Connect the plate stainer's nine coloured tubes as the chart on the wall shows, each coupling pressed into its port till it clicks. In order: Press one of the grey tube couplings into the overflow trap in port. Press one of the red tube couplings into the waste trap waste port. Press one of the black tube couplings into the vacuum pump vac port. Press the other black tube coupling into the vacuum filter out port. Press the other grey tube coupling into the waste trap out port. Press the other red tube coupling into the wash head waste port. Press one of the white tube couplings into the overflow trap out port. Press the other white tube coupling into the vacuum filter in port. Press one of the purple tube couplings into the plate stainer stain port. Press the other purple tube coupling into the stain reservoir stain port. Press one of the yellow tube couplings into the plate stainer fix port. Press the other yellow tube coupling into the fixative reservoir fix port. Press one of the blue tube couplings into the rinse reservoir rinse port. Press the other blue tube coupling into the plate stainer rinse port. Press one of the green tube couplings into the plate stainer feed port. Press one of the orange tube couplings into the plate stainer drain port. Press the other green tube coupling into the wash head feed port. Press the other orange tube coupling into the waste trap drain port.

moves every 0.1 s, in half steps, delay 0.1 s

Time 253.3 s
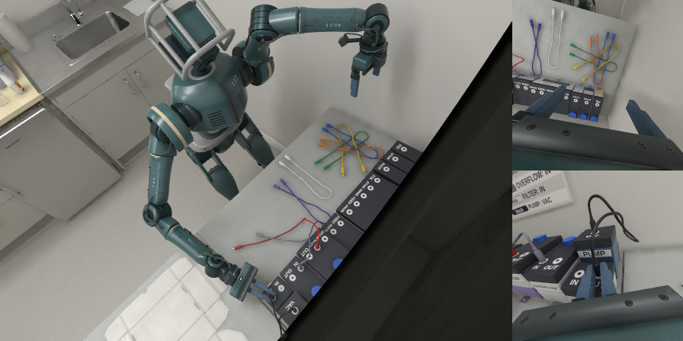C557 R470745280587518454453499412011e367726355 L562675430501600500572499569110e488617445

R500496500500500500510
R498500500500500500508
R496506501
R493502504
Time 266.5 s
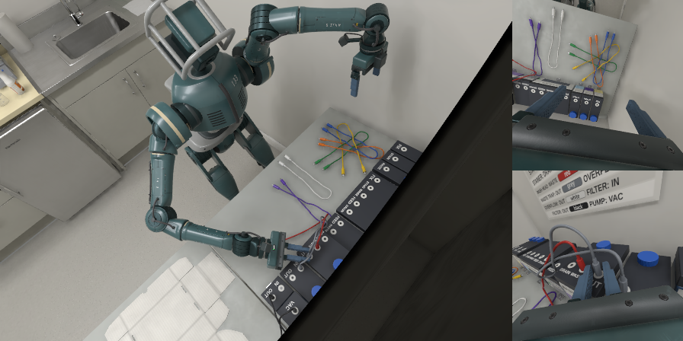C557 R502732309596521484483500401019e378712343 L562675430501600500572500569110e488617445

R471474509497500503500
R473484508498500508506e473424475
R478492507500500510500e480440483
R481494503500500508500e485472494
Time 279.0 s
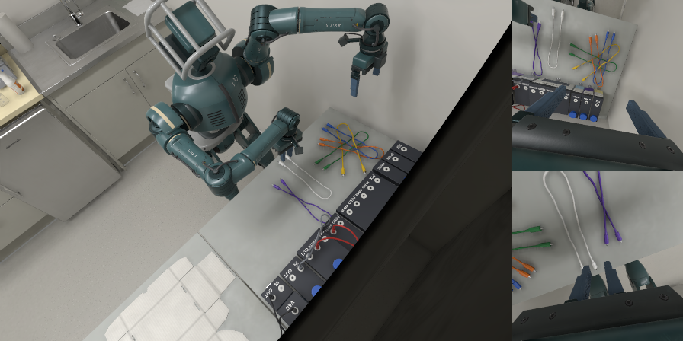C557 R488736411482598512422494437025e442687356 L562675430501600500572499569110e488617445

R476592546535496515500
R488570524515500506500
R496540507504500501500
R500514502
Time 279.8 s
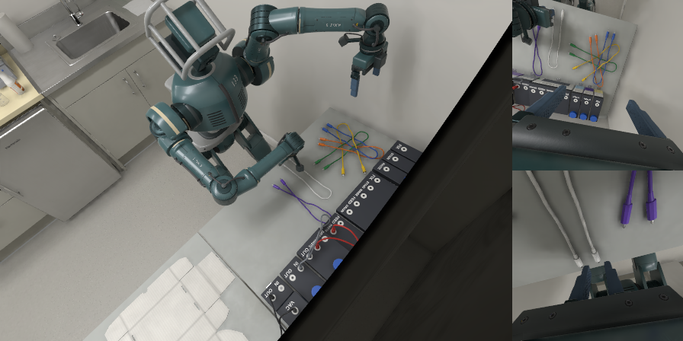C557 R484754420472590532424500435025e440700358 L562675430501600500572499569110e488617445

R493544511501488502500
R497534505
R500524502
R500514500
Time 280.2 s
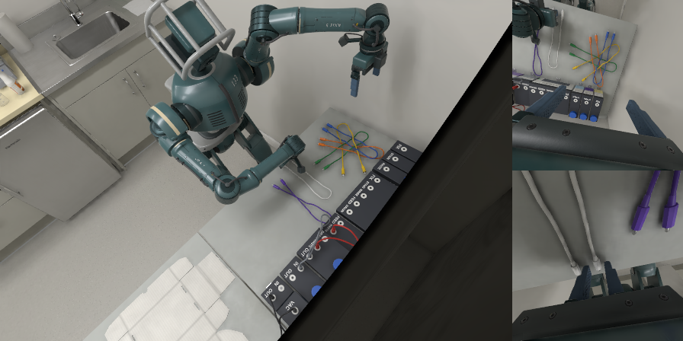C557 R483762421469590531429500430025e441704360 L562675430501600500572499569110e488617445

R500506500
hold
hold
R500500500500500500475
hold
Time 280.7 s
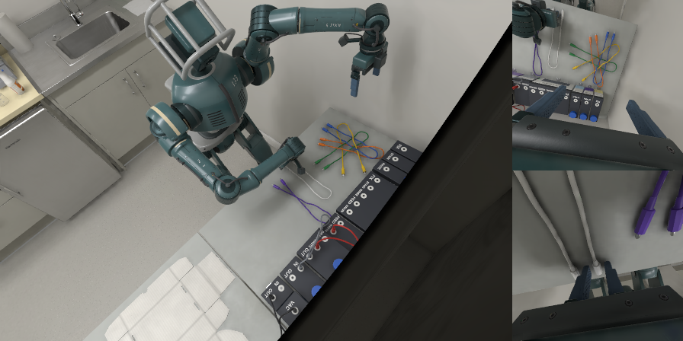C557 R483763421469590531429500430024e441704360 L562675430501600500572499569110e488617445

hold
hold
hold
hold
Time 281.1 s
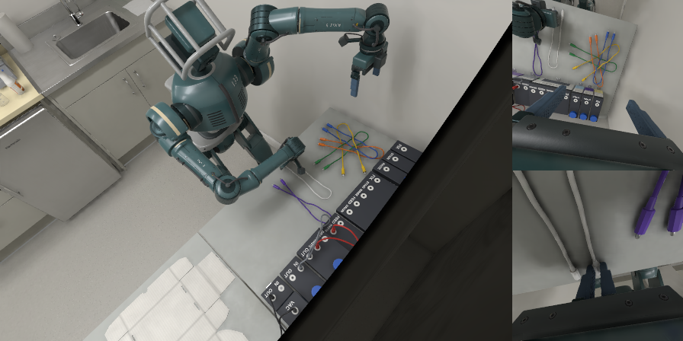C557 R483763421469590531429500430010e441704360 L562675430501600500572499569110e488617445

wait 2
R502474499
R506444493499500498500
R518412478495500488500
R526392461490498481500
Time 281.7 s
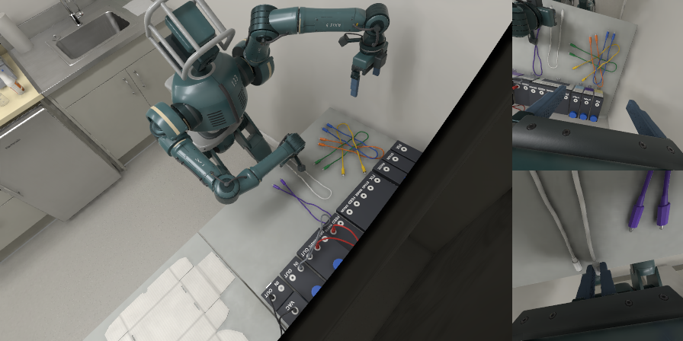C557 R485753419472591530429501430010e441699358 L562675430501600500572500569110e488617445

R534386447488496474500
R537390435485496471500
R538398423483494469500
R537404410482494467500
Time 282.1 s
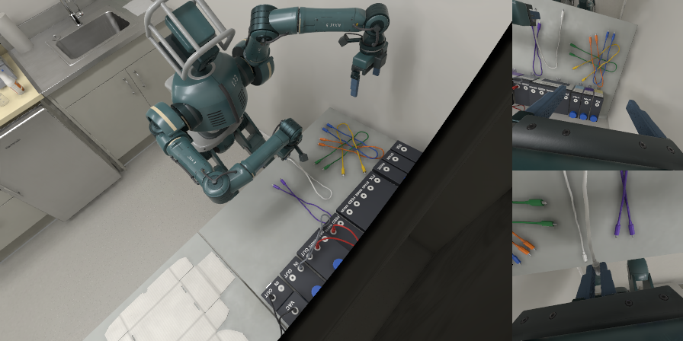C557 R492730406491598519432508427010e438683351 L562675430501600500572500569110e488617445

R534414399478494464500
R530422390477494461500
R521434384475494461500
R515444376473494460500
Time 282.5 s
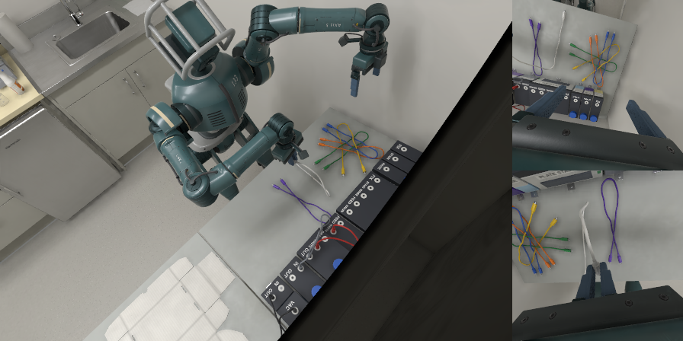C557 R498713384518598503438514422010e426673343 L562675430501600500572500569110e488617445

R508456370473494460500
R501468366471494460500
R490482366470494462500
R484494366470494462500
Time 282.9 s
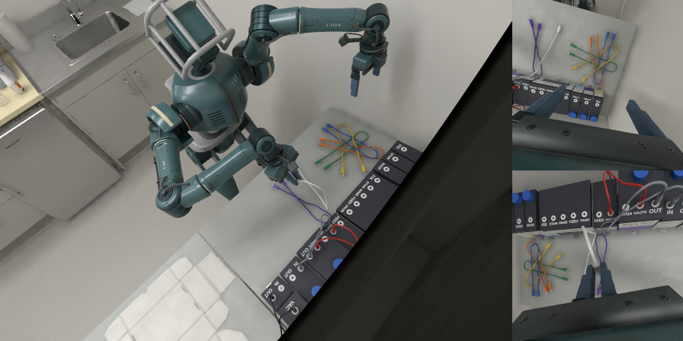C557 R498706356545588485446514417010e406673336 L562675430501600500572500569110e488617445

R478506367472496464500
R473518371471496466500
R469530377473496468500
R466540380473498468500
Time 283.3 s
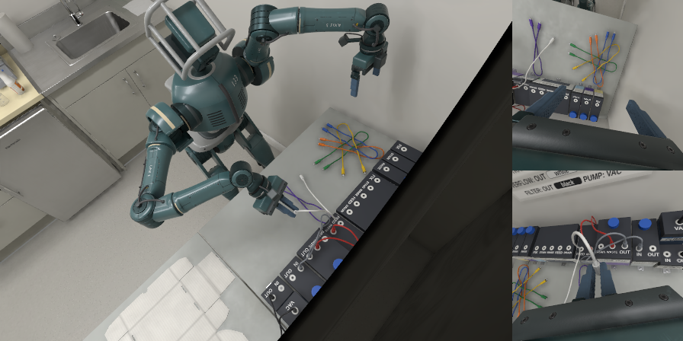C557 R493709329566569471451509413010e384681334 L562675430501600500572500569110e488617445

R465548386474500471500
R463556392476500473500e434534516
R468568399477498476500e451534516
R475578411481498477500e469542515
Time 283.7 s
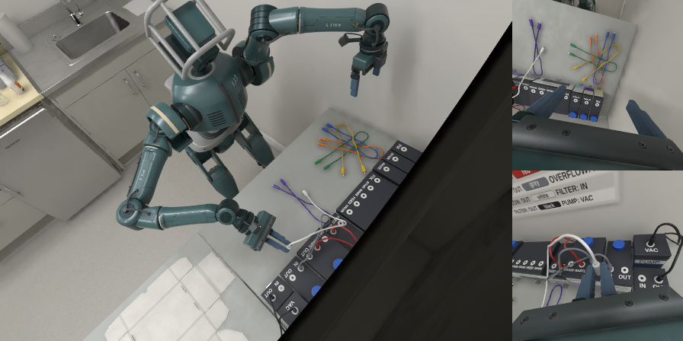C557 R486720306577549460453502412010e370689337 L562675430501600500572500569110e488617445

R487576437489500485500e496542509
R500560461e512530503
R506532483
hold
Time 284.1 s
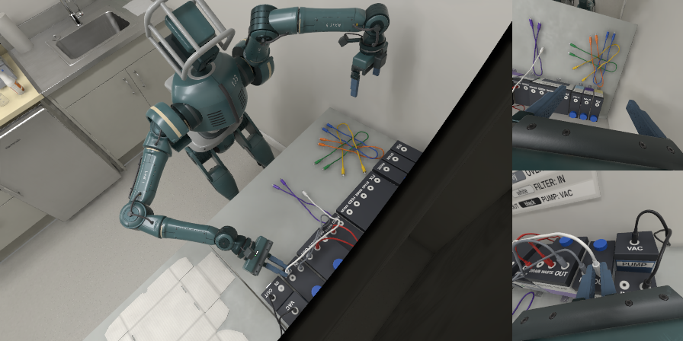C557 R485733296580542458453501412010e370695338 L562675430501600500572500569110e488617445

hold
R500498500500500500500
hold
R500500500
hold
R505502497
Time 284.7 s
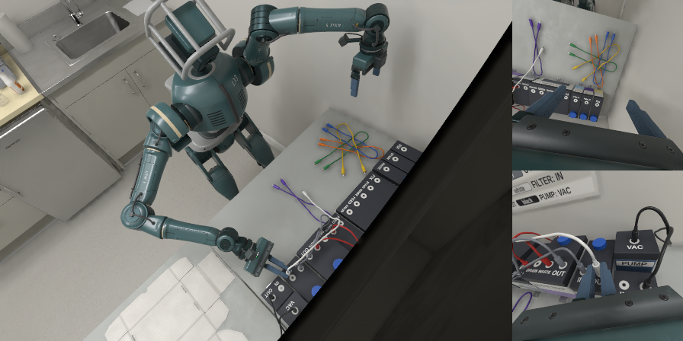C557 R485733296580542458453501412010e370695338 L562675430501600500572499569110e488617445

R515506491498500500500
R519508488
R514510493498500500500
R507510498
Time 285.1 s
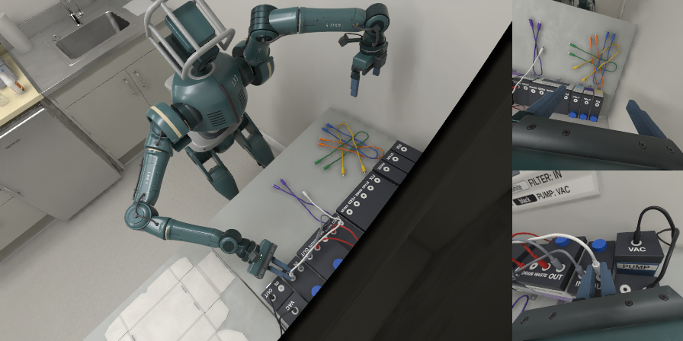C557 R488734294580542457453500412010e373697338 L562675430501600500572499569110e488617445

R500512498
R498516500
R498524501501500504500
R495534503502500507500
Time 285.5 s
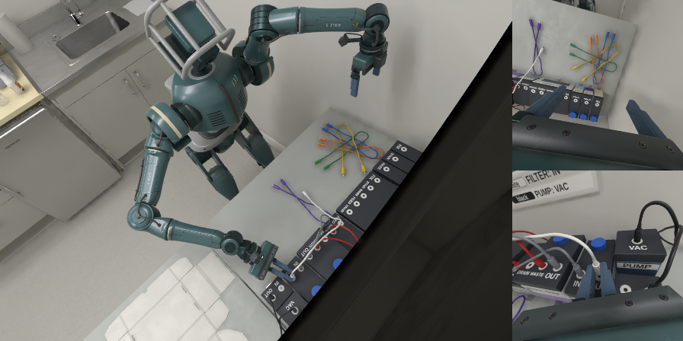C557 R488736294580541457453499412010e374698338 L562674431501600500572500569110e488617445

R495548503506500510500
R493560504508500510500
R490572506509500513500
R490578506509502515500
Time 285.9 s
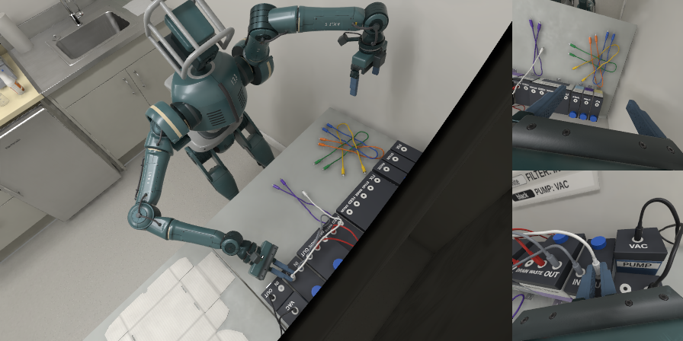C557 R487737294581540458454499411010e374699338 L562674431501600499572500569110e488617445

hold
R493564504509502515500
R500532500506500508500
R504512499503500503500
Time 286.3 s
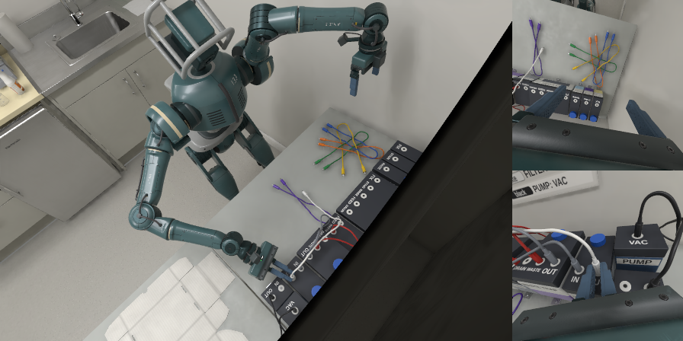C557 R487739294580541457453499412010e374700339 L562675431501600499572500569110e488617445

R507500498500500500500
R507494498500500498500
R507492498
hold
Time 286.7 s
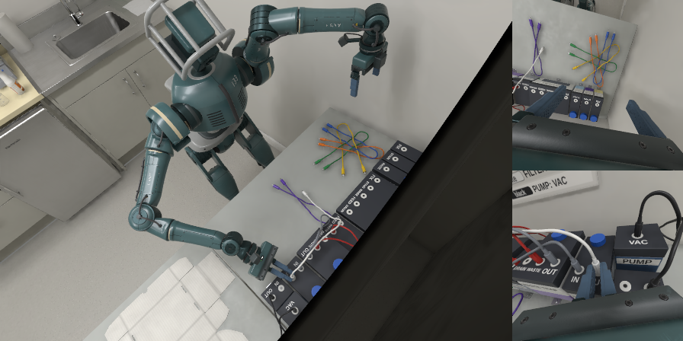C557 R487739294580542457453500412010e373700339 L562675430501600500572499569110e488618445

hold
R504494499498500500510
R500498500498500500508
R495504503
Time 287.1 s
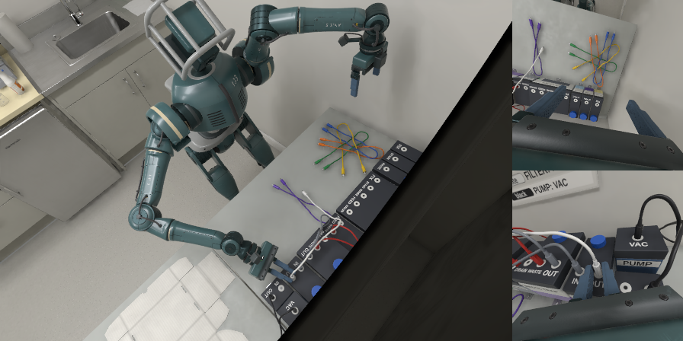C557 R488738294580541457453499412018e373700339 L562675430501600500572500569110e488617445

R493498504
R487480511
R478460523502502499500
R467442547509504504500
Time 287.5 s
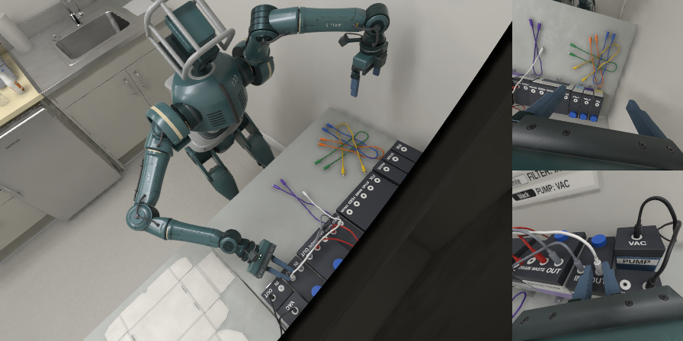C557 R485734297580541457453500412018e369699339 L562675430501600500572500569110e488617445

R463434575518508511506
R473442592525510517500
R488456596529512518500
R503470596530514520500
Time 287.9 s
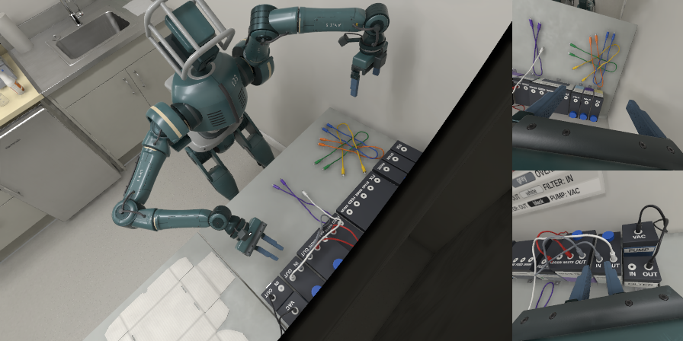C557 R479723314573555459447509416024e364692339 L562675430501600500572500569110e488617445

R512480598532518522500e556490481
R522488602533520525500e582490477
R529494606533522525500
R536506612534526527500
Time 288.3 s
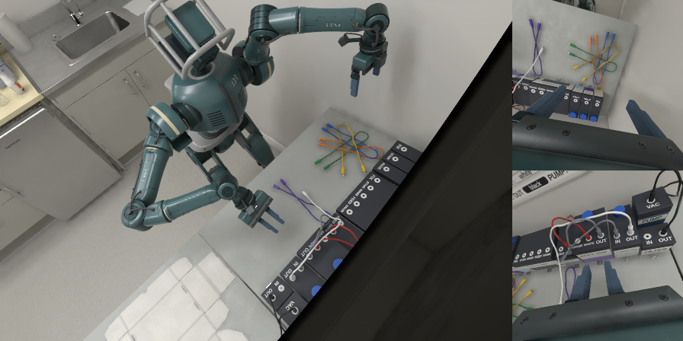C557 R483720335557574465433517427024e380690335 L562675430501600500572499569110e488618445

R541514617533528531500
R545526616533530533500
R547536615531532533500e651504532
R549550609529534534500
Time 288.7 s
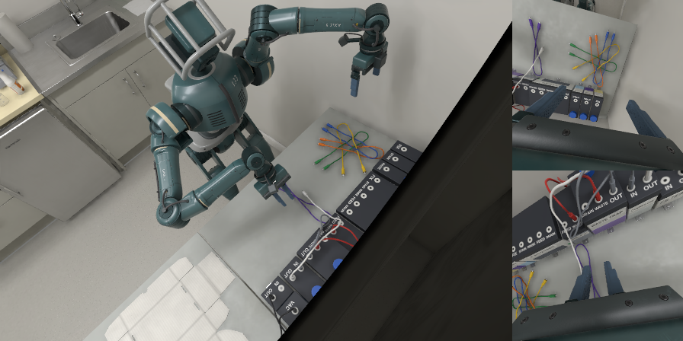C557 R492725360532592476416516448024e410691338 L562675430501600500572499569110e488617445

R549562601525532533500
R544582587521530530500
R536594569518526525500
R522588543511516515500
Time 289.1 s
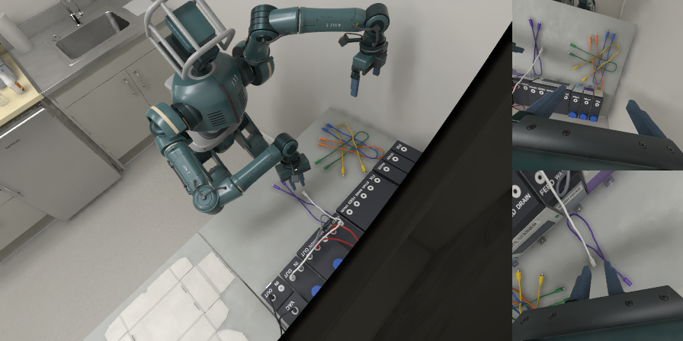C557 R501741378506599488405502469024e432698351 L562675430501600500572499569110e488617445

R512570519505506505500
R503538505
R500514500500500500500
hold
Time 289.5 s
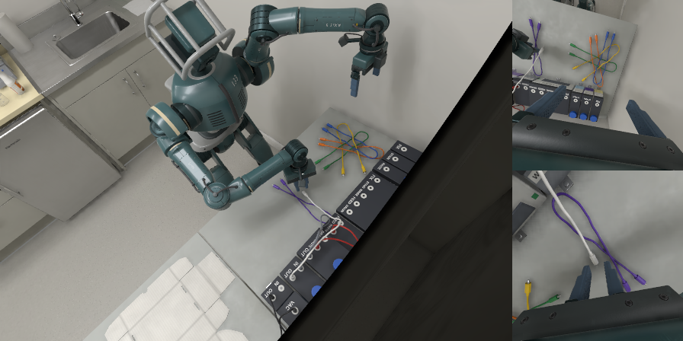C557 R502750380503599490404500472024e434702354 L562675430501600500572499569110e488617445

hold
R504508499508490502500
R509518498517482506500
R511530499523478508500
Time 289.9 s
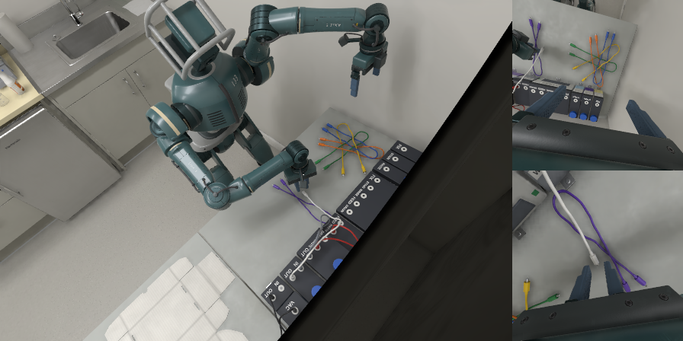C557 R503752380501600495406499466024e434703354 L562675430501600500572499569110e488617445

R510534500523476508500
R506540501515484506500
R504540501506492501500
R502530500
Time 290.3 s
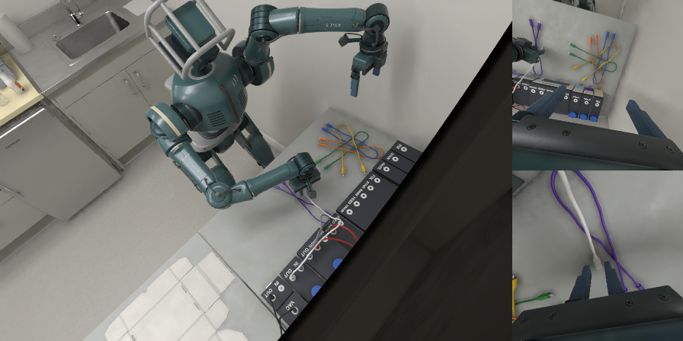C557 R505760381497600506411500455024e435706356 L562675430501600500572500569110e488617445

R500516498
hold
hold
hold
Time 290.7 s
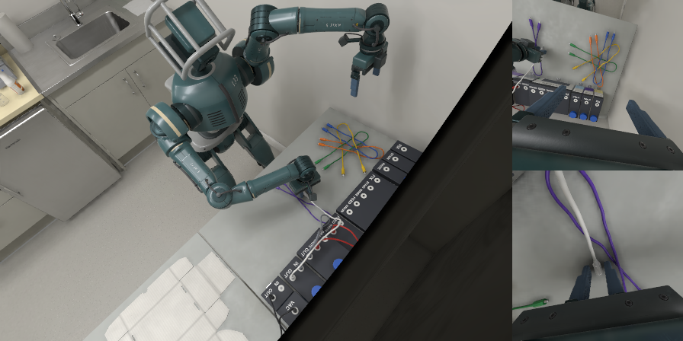C557 R505762380497600506411500455024e435707356 L562675430501600500572499569110e488617445

R500500500500500500475
hold
hold
hold
hold
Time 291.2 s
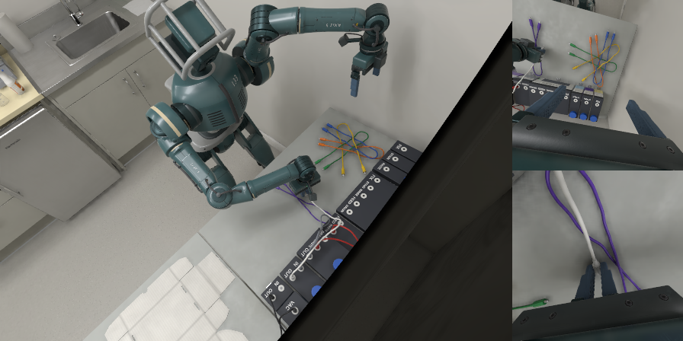C557 R505762380497600506411500455011e435707356 L562675430501600500572499569110e488617445

hold
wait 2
R502474492499500498500
R502446482497500495500
R505414462495498488500
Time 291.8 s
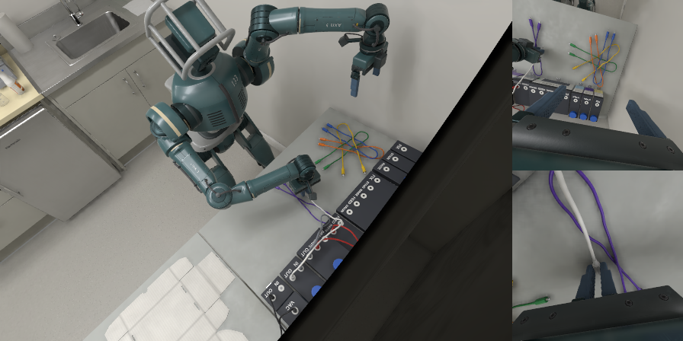C557 R505757379499600505411501455011e434705355 L562675430501600500572500569110e488617445

R507394446490496481500
R508384434485496476500
R507384430486496474500
R508386426486496474500
